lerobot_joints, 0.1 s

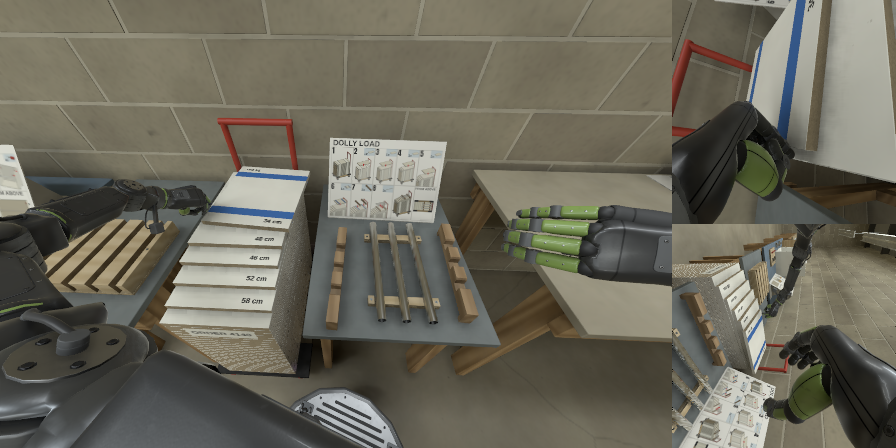R joints 95 82 -78 127 139 -46 -96, 383 -163 385, 64 45 -63, -45 88 17, 57, tips 15 11 124, 21 83 125, 3 82 126, -12 82 122, -28 84 110. L joints 48 82 -70 58 146 -37 -102, 465 655 109, 32 28 -90, -80 59 -10, 0, tips 21 -44 80, 18 -45 123, 6 -43 75, -10 -40 66, -23 -39 60. Torso joints 364. Base. Head 21 46. Camera 96 30 634, 65 25 -72, 35 -94 0
{"right_j1.pos": 94.8, "right_j2.pos": 82.0, "right_j3.pos": -77.9, "right_j4.pos": 126.6, "right_j5.pos": 138.8, "right_j6.pos": -46.2, "right_j7.pos": -96.5, "right_grip.pos": 59, "right_thumb_x.pos": 15.5, "right_thumb_y.pos": 10.7, "right_thumb_z.pos": 124.3, "right_index_x.pos": 21.3, "right_index_y.pos": 82.7, "right_index_z.pos": 125.4, "right_middle_x.pos": 3.4, "right_middle_y.pos": 82.0, "right_middle_z.pos": 125.8, "right_ring_x.pos": -12.4, "right_ring_y.pos": 82.4, "right_ring_z.pos": 121.8, "right_little_x.pos": -27.6, "right_little_y.pos": 84.4, "right_little_z.pos": 109.5, "left_j1.pos": 48.0, "left_j2.pos": 82.1, "left_j3.pos": -70.0, "left_j4.pos": 57.5, "left_j5.pos": 145.7, "left_j6.pos": -37.0, "left_j7.pos": -102.0, "left_grip.pos": 0, "left_thumb_x.pos": 20.8, "left_thumb_y.pos": -44.1, "left_thumb_z.pos": 80.2, "left_index_x.pos": 17.7, "left_index_y.pos": -44.8, "left_index_z.pos": 123.4, "left_middle_x.pos": 5.8, "left_middle_y.pos": -43.2, "left_middle_z.pos": 74.8, "left_ring_x.pos": -10.1, "left_ring_y.pos": -40.5, "left_ring_z.pos": 66.2, "left_little_x.pos": -22.6, "left_little_y.pos": -38.8, "left_little_z.pos": 59.7, "t1.pos": 363.9, "forward.pos": 0.0, "left.pos": 0.0, "turn_left.pos": 0.0, "pan.pos": 20.7, "tilt.pos": 45.8}

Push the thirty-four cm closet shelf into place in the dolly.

{"right_j1.pos": 94.8, "right_j2.pos": 82.0, "right_j3.pos": -77.9, "right_j4.pos": 126.6, "right_j5.pos": 138.8, "right_j6.pos": -46.2, "right_j7.pos": -96.5, "right_grip.pos": 59, "right_thumb_x.pos": 15.6, "right_thumb_y.pos": 10.2, "right_thumb_z.pos": 124.5, "right_index_x.pos": 21.3, "right_index_y.pos": 82.7, "right_index_z.pos": 125.4, "right_middle_x.pos": 3.4, "right_middle_y.pos": 82.2, "right_middle_z.pos": 125.8, "right_ring_x.pos": -12.3, "right_ring_y.pos": 82.6, "right_ring_z.pos": 121.8, "right_little_x.pos": -27.1, "right_little_y.pos": 83.8, "right_little_z.pos": 109.5, "left_j1.pos": 49.2, "left_j2.pos": 81.6, "left_j3.pos": -69.6, "left_j4.pos": 55.9, "left_j5.pos": 144.4, "left_j6.pos": -38.9, "left_j7.pos": -101.4, "left_grip.pos": 0, "left_thumb_x.pos": 20.8, "left_thumb_y.pos": -44.2, "left_thumb_z.pos": 79.8, "left_index_x.pos": 16.8, "left_index_y.pos": -49.4, "left_index_z.pos": 124.7, "left_middle_x.pos": 5.8, "left_middle_y.pos": -43.2, "left_middle_z.pos": 74.7, "left_ring_x.pos": -10.1, "left_ring_y.pos": -40.6, "left_ring_z.pos": 66.5, "left_little_x.pos": -22.6, "left_little_y.pos": -38.8, "left_little_z.pos": 59.6, "t1.pos": 363.9, "forward.pos": 0.0, "left.pos": -0.1, "turn_left.pos": 0.0, "pan.pos": 20.6, "tilt.pos": 45.8}
